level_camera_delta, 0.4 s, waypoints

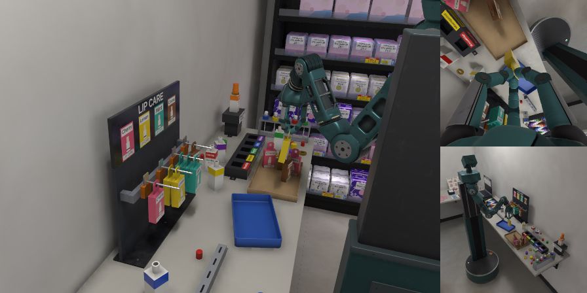R 256 436 1141, 0 100 1, 22 1 -98, 0, tips 0 -8 151, 9 5 153, -6 4 151. Base. Camera 708, 2 41 91, 100 -5 0

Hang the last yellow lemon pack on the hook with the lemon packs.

R392493394500495501499t500506497i487493493m509495494 B500500500
